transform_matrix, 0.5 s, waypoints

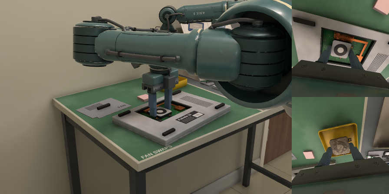R 598 -181 63, 0 0 -100, 0 -100 0, 54. L 428 44 27, 1 -1 -100, 0 -100 1, 54. Base. Camera -198 721 425, 66 -65 -36, -71 -71 -2
right matrix: 1.000 0.000 0.000 0.598 0.000 -1.000 0.003 -0.181 0.000 -0.003 -1.000 0.063; gripper: 0.054
left matrix: 1.000 0.001 0.009 0.428 0.002 -1.000 -0.006 0.044 0.009 0.006 -1.000 0.027; gripper: 0.054
base: 0.000 0.000 0.000

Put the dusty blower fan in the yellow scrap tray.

right matrix: 1.000 -0.001 0.001 0.598 -0.001 -1.000 0.003 -0.181 0.001 -0.003 -1.000 0.063; gripper: 0.050
left matrix: 1.000 0.001 0.009 0.428 0.001 -1.000 -0.007 0.044 0.009 0.007 -1.000 0.025; gripper: 0.064
